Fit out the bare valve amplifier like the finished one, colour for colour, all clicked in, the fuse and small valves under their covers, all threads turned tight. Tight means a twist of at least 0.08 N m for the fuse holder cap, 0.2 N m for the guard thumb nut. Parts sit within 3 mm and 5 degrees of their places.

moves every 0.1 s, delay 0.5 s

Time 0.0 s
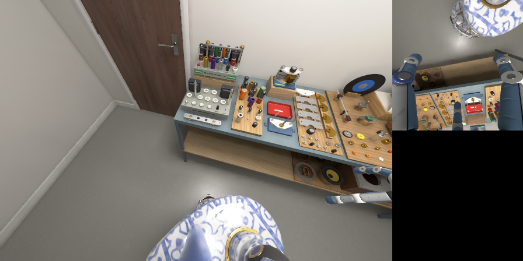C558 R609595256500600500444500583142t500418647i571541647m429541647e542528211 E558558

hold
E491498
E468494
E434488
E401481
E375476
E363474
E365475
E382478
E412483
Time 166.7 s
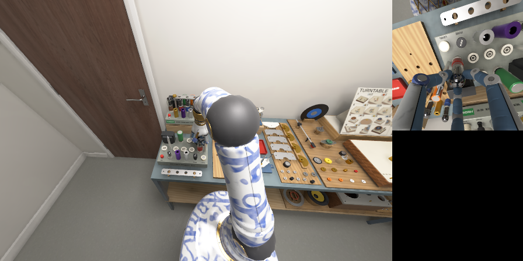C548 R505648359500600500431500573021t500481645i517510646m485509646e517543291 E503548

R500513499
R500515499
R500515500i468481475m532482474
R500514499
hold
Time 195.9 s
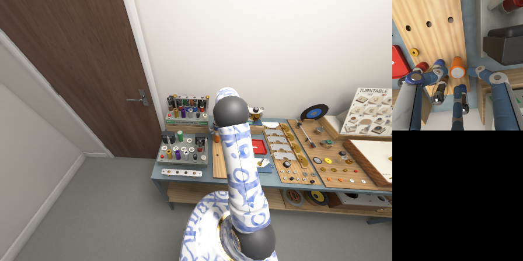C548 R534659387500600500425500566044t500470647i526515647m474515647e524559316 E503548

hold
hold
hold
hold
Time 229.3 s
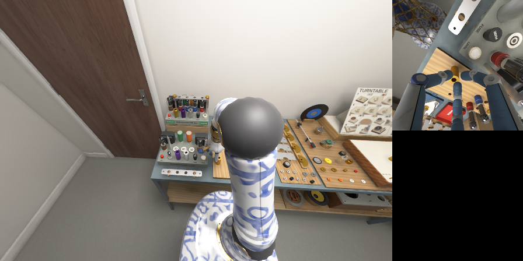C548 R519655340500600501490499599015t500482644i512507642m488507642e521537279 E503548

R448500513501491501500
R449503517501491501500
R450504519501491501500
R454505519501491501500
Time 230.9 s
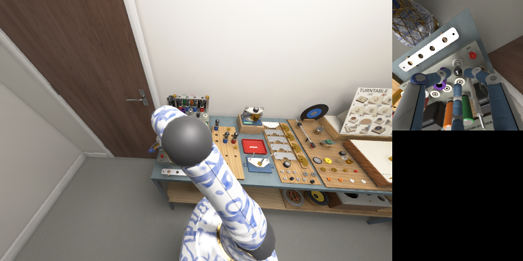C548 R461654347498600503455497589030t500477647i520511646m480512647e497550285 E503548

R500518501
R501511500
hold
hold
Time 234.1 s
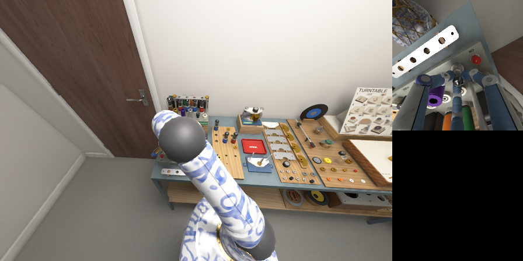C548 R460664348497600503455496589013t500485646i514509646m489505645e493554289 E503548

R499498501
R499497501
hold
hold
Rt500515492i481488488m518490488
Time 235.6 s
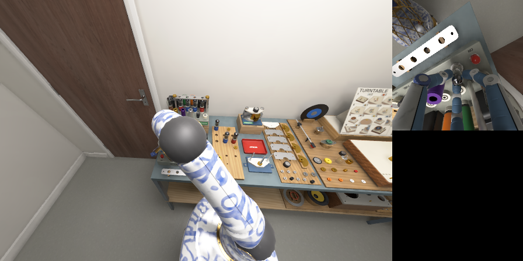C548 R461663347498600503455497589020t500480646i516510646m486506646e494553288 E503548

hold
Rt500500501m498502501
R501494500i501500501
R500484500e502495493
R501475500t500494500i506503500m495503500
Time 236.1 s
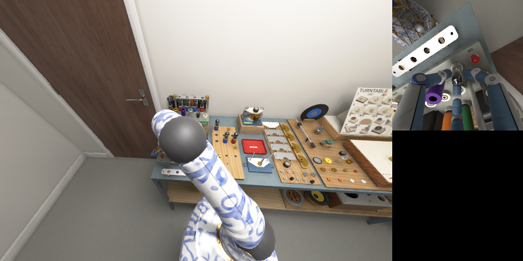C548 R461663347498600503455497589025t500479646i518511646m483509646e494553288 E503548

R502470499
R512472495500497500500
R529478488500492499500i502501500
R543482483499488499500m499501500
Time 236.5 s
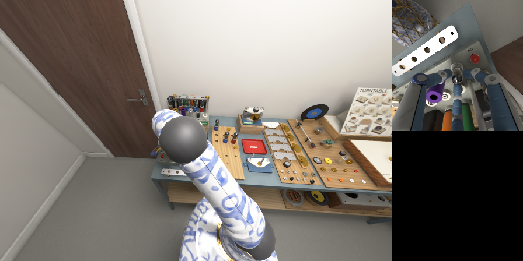C548 R461662347498600503455497589027t500479647i518511646m482510647e495553288 E503548

R548483481499487499500
R549485482499486499500
R551489484499486498500
R553494488499486498500
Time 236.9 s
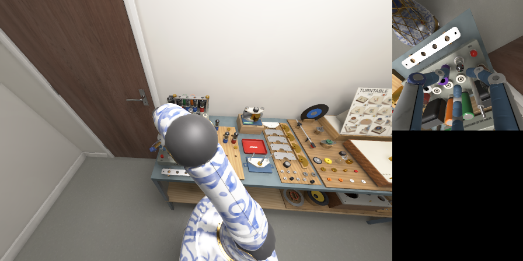C548 R464650346497600503452496588038t500473647i523514646m477513646e499548283 E503548

R554500493499486499500
R554508499499485499500
R553514505499486498500
R551518510499487498500
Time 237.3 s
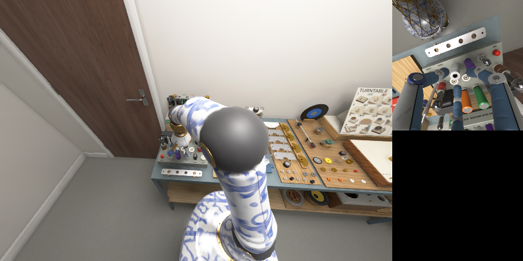C548 R484644339497600502436497577038t500473647i524514646m477514646e514539277 E503548

R549521512499487498500e497505519
R545523512500488499500e495507522
R540524511500489499500
R530524508500491499500
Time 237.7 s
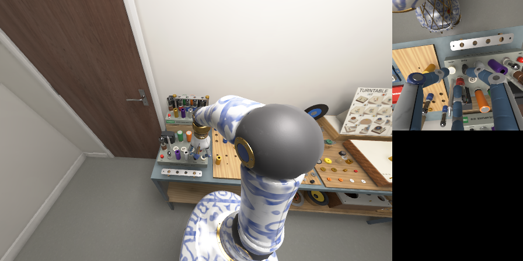C548 R507645337498600501421498561038t500473647i524514646m477514646e526535273 E503548

R517523504
R506517502
R502509501
hold
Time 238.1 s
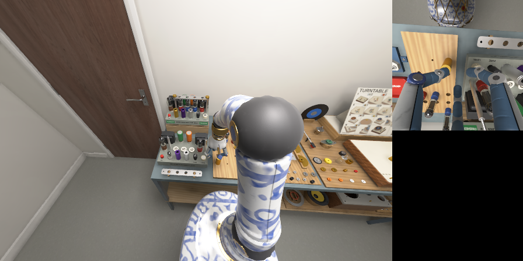C548 R527654343499600500411499546038t500473647i524514646m477514646e526537281 E503548

hold
hold
hold
R499507500
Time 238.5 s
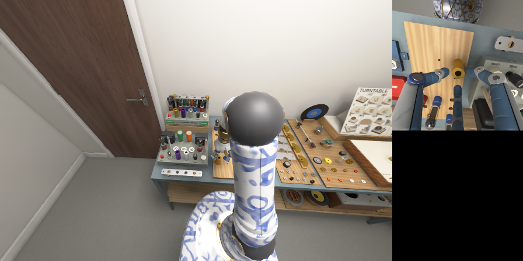C548 R533662345500600500409500541038t500473647i524514646m477514646e526540290 E503548

R498514500
R498516500
R499514499
R500508499
hold
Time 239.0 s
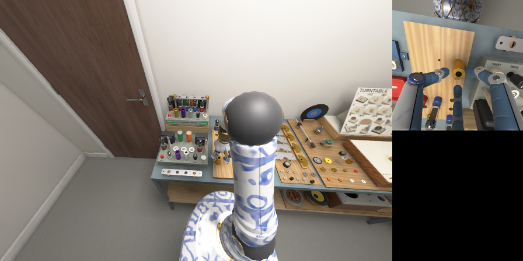C548 R533664345500600500409500541038t500473647i524514646m477514646e525541291 E503548

hold
hold
R500500500t500505500i497498500m504498500
hold
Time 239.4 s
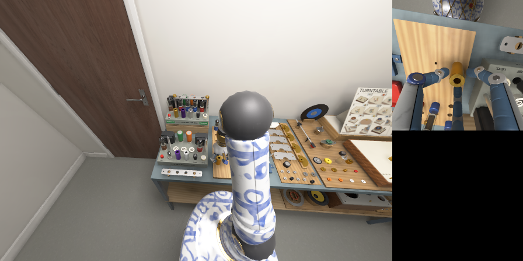C548 R532669344500600500409500541038t500473647i524514646m477514646e524543294 E503548

Rt500505500i496498500m504498500
Rt500505500i496498500m504497500
Rt500505500i496498500m504497500
Rt500505500i496498500m504497500
Rt500501499i499499499m502499499
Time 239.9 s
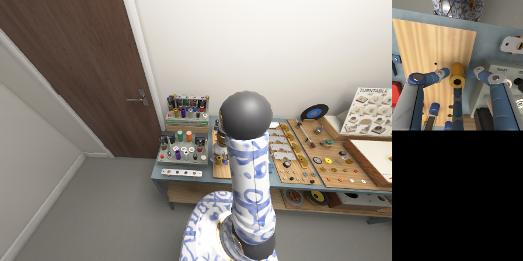C548 R532669344500600500409500541033t500476647i522513646m479512647e524543295 E503548

Rt500511495i486491493m515491492
Rt500522487i474484482m527484481
Rt500529482i466480474m534480473
Ri467481475
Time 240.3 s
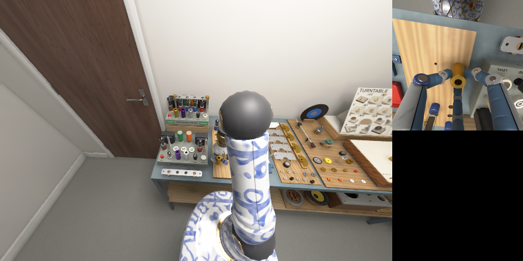C548 R532669344500600500409500541027t500480647i519512647m481511647e524543295 E503548

hold
Rt500527484m532480475
hold
hold
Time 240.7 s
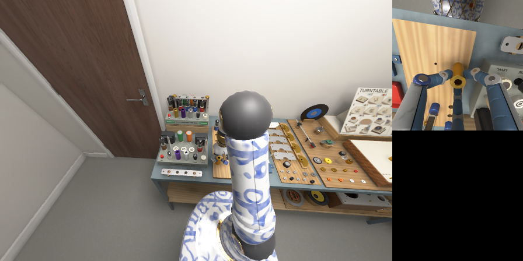C548 R532669344500600500409500541023t500481646i518510646m483510646e524543295 E503548

R500486500t500535474i458476460m541475459
R497473499t500537472i457475456m543474455
R484466495500503500500t500538471i457475455m543474454
R470466492500506500500t500537472
R461467489500508500500
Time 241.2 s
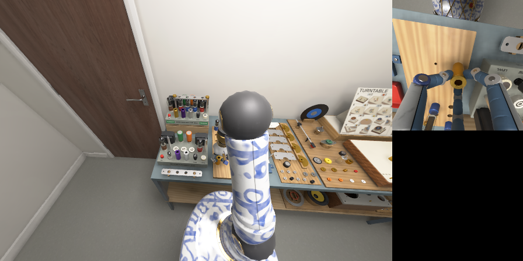C548 R532669344500600500409500541022t500482645i517510645m484510646e524543295 E503548

R458469488500509500500
R457470488499509500500
R456472490499509500500
R454476493500510500500
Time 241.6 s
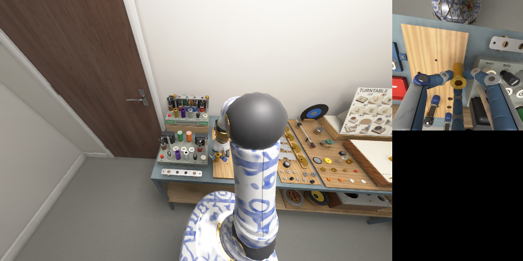C548 R528659343500600500410500543022t500483645i517511645m484510645e525539287 E503548

R452480497500510500500
R449485503500511501500
R448491509499511501500e471508508
R448498514500511501500
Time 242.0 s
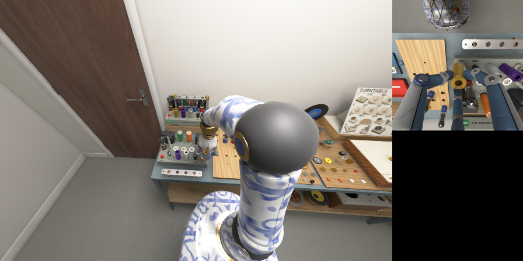C548 R511645338500600500416500554022t500483645i517511645m484510645e527535275 E503548

R449503517500511501500
R452505519500510501500
R456507519500509501500
R467510514501507501500
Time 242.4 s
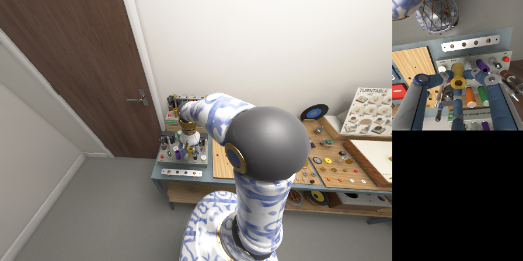C548 R490638337501600500426500567022t500483645i517511645m484510645e523535273 E503548

R480511509501505501500
R492507505
R498503502
R500501500
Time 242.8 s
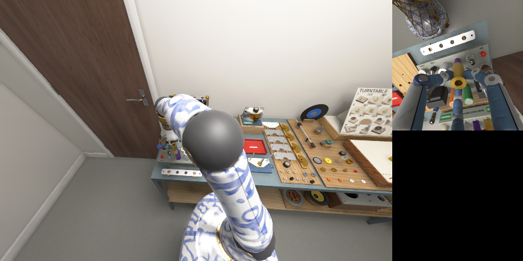C548 R469639344501600499437501577021t500483645i517511645m484510645e508542279 E503548

R500500500
hold
hold
hold
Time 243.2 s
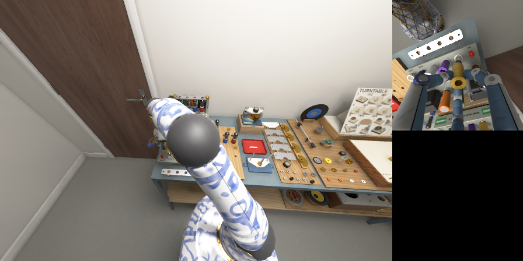C548 R461642347500600500441500581021t500483645i517511645m484510645e500547283 E503548

R500509500
R499519499
R499525500
R500526500
R501523500
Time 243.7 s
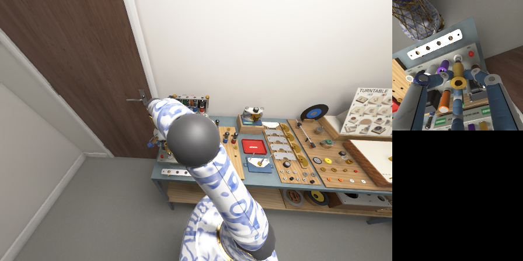C548 R461642347500600500441500581021t500483645i517511645m484510645e500547283 E503548

R501519500
R500511499e494505501
R500505499
R500501500
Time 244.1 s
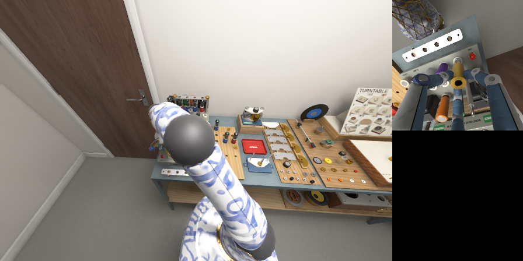C548 R460652347500600500441500581021t500483645i517511645m484510645e497550286 E503548

hold
hold
hold
R501500499
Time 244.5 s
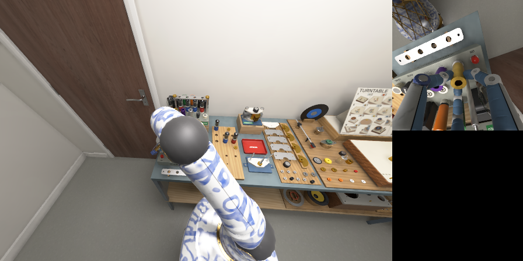C548 R461657346500600500441500581021t500483645i517511645m484510645e495552287 E503548

R501501499
R501502500
R500503500
R500504500
R500504500
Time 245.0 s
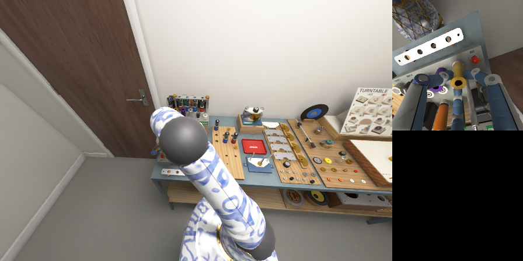C548 R461657347500600500441500581021t500483645i517511645m484510645e495552286 E503548

hold
hold
hold
R501504500
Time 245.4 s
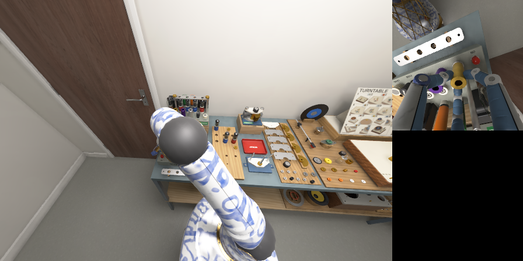C548 R461659347500600500441500581021t500483645i517511645m484510645e495552287 E503548

R501510500
R501513500
R500516500
R500516500
Ri457474457m543474456
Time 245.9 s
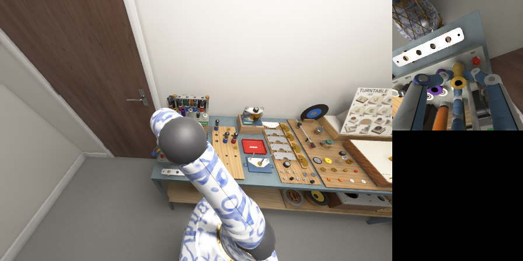C548 R461660347500600500441500581021t500483645i517511645m484510645e494553287 E503548

hold
hold
R501510500
R501505500
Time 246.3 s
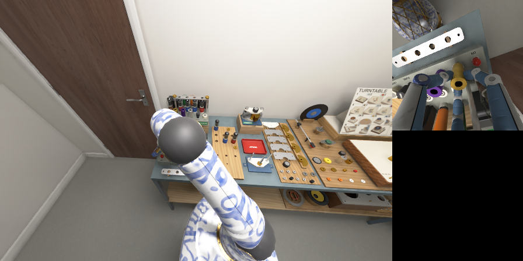C548 R460661347499600501441499581021t500483644i517511644m484510644e493553288 E503548

R501501500
R501498500
R501497500
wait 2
Rt500521488i474484482m527484482
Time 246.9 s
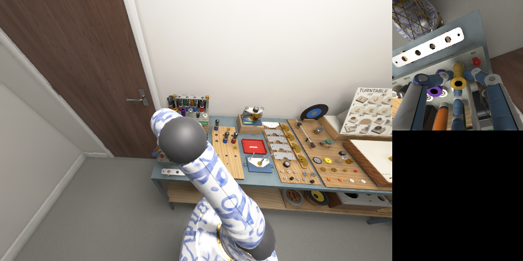C548 R461660347500600500441500581021t500483645i517511644m484510645e494553288 E503548

Rt500500499i499500500m501500500
Rt500499500i501500500m499500500
Rt500499500i500501500m499500500
Rt500499499i500500499m499500499
Rt500498499i500500499m499500499
hold
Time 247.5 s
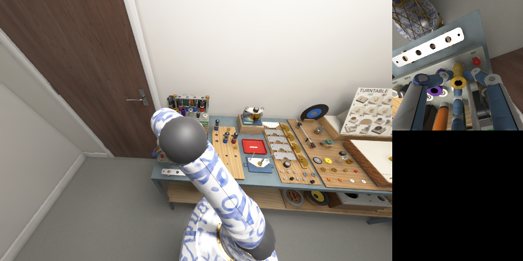C548 R461660347500600500441500581023t500482645i518511645m483511646e495553287 E503548

Rt500499500
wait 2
R500490500
R500478500
R500470499
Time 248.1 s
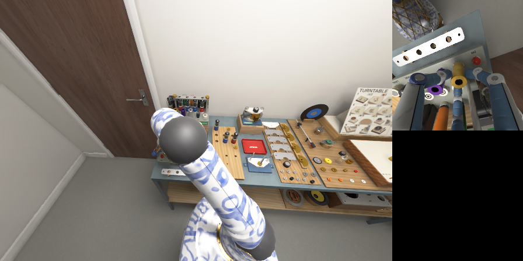C548 R461660347500600500441500581029t500479644i520513645m481512645e495553287 E503548

R499467500t500498502i501500501m499500501
R496464500500502500500t500504502i496497501m504497501
R492465500500505500500t500508502i493495502m507495502
R489480500500510500500t500510501i491494501m509495501
R487497501499515500500t500505500i496497500m504498500
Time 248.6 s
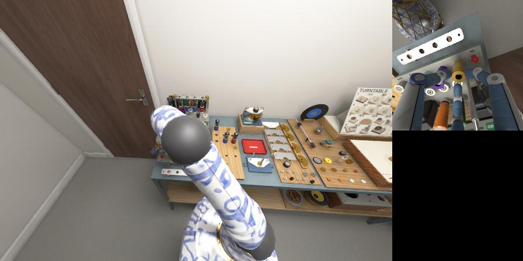C548 R461652347500600500441500581029t500479644i520512645m481512645e497550285 E503548

R485509502499518500500i497498499m502499499e483511501
R484514502500518500500t500506497i492496496m508495496
R485517501501518500500t500501500i498499500m502499500
R488520501501516500500t500504498i495497497m505497497
